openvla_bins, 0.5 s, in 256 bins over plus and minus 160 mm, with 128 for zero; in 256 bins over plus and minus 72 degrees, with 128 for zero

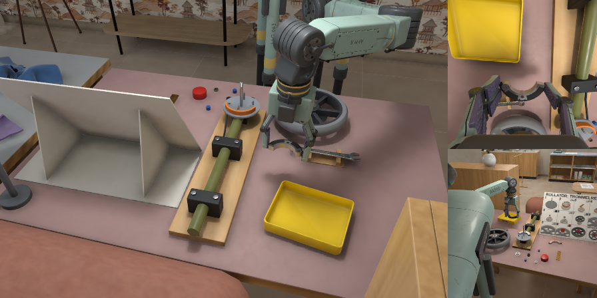R 137 -7 843, 2 74 67, -93 -23 28, 78. Base. Camera 1459, -3 -75 -66

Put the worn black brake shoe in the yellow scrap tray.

157 196 88 128 131 130 148 128 128 128
